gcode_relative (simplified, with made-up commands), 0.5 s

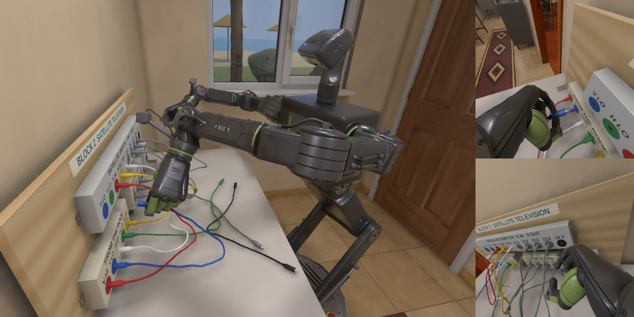R 433 -392 238, 27 77 -58, 94 -34 -1, 10, tips 17 29 106, 18 65 108, 6 44 74, -10 40 66, -21 39 59. L 611 63 213, 42 -31 -85, -31 -93 19, 1, tips 18 -35 106, 19 -56 108, 7 -45 63, -10 -43 56, -22 -42 51. Base. Camera 645 551 574, -43 -78 -45, -88 47 3

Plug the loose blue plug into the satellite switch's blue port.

T1 G91 G1 X0.0 Y0.0 Z0.0 A0.0 B0.0 C0.0 S10.2
T2 G91 G1 X42.6 Y-11.5 Z-6.8 A-0.2 B0.0 C3.2 S0.0
T2 M100 (thumb) 1.5 -6.7 -5.2
T2 M100 (index) 1.6 6.1 -5.2
